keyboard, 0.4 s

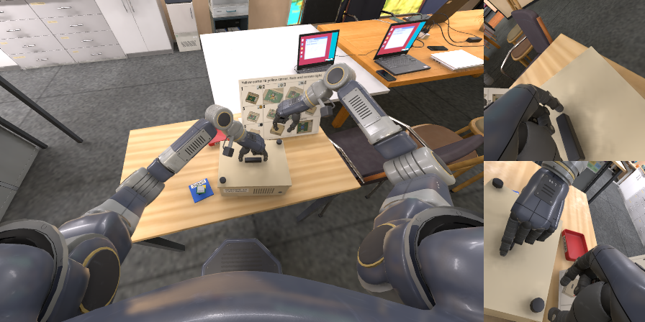R 162 465 448, 0 100 0, -98 0 19, 19, tips 15 23 125, 15 71 126, 7 43 74, -10 40 66, -21 39 60. L 46 541 354, 0 100 0, -100 0 -2, 57, tips 15 2 124, 15 -95 126, 7 -43 74, -10 -40 66, -21 -39 59. Base. Head -2 57. Camera 672, 0 84 54, 100 0 0

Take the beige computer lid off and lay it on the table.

L> a1 w2 x28 thumb 1 -12 0 index 0 10 0
